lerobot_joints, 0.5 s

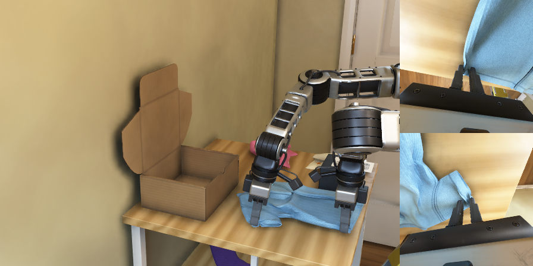R joints 87 2 -109 68 -94 69 -102, 507 21 16, 14 -2 -99, 17 99 0, 16. L joints 97 15 -120 122 80 -63 88, 280 37 14, -1 1 -100, -34 -94 0, 15. Torso joints 360. Base. Camera 557 1135 652, 8 -94 -34, -100 -8 0
{"right_j1.pos": 87.3, "right_j2.pos": 2.4, "right_j3.pos": -108.9, "right_j4.pos": 68.5, "right_j5.pos": -93.8, "right_j6.pos": 69.3, "right_j7.pos": -101.8, "right_grip.pos": 14, "left_j1.pos": 96.6, "left_j2.pos": 15.3, "left_j3.pos": -119.8, "left_j4.pos": 122.5, "left_j5.pos": 80.2, "left_j6.pos": -63.2, "left_j7.pos": 88.0, "left_grip.pos": 14, "t1.pos": 359.7, "forward.pos": 0.0, "left.pos": 0.0, "turn_left.pos": 0.0}

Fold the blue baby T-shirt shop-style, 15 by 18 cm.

{"right_j1.pos": 87.4, "right_j2.pos": 3.9, "right_j3.pos": -109.1, "right_j4.pos": 70.1, "right_j5.pos": -94.1, "right_j6.pos": 69.0, "right_j7.pos": -101.3, "right_grip.pos": 6, "left_j1.pos": 96.1, "left_j2.pos": 14.3, "left_j3.pos": -119.6, "left_j4.pos": 122.0, "left_j5.pos": 80.0, "left_j6.pos": -63.3, "left_j7.pos": 88.7, "left_grip.pos": 6, "t1.pos": 359.4, "forward.pos": 0.0, "left.pos": 0.0, "turn_left.pos": 0.0}
